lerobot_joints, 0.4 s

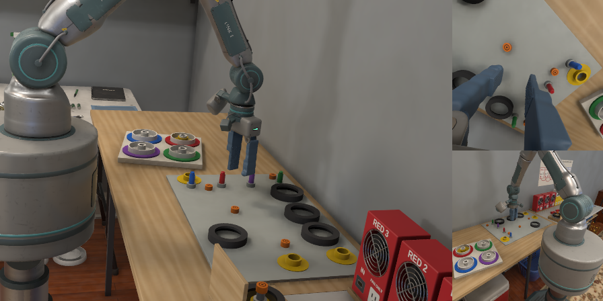R joints 0 39 111 4 29 -27, 539 27 108, 0 1 -100, -40 92 1, 45. Torso joints 269. Base. Camera 40 -1373 676, 30 89 -33, 95 -28 11
{"j1.pos": 0.1, "j2.pos": 39.5, "j3.pos": 111.3, "j4.pos": 3.8, "j5.pos": 29.1, "j6.pos": -26.8, "grip.pos": 50, "t1.pos": 269.2, "forward.pos": 0.0, "left.pos": 0.0, "turn_left.pos": 0.0}

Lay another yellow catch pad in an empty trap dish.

{"j1.pos": 11.4, "j2.pos": 41.5, "j3.pos": 107.0, "j4.pos": 2.2, "j5.pos": 31.3, "j6.pos": -36.7, "grip.pos": 50, "t1.pos": 269.2, "forward.pos": 0.0, "left.pos": 0.0, "turn_left.pos": 0.0}
